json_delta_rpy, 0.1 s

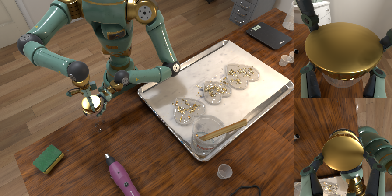R 426 1 145, 1 1 -100, -82 -57 -1, 66, tips 0 -39 97, 0 38 97. L 426 1 101, 71 -59 -37, -64 -77 0, 71, tips 0 42 97, 0 -39 97. Camera 865 295 818, -59 -9 -80, -15 99 -1

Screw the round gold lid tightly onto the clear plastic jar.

{"right": {"position": {"x": 0.1, "y": 0.4, "z": 0.1}, "grip": 0.62}, "left": {"grip": 0.67}}
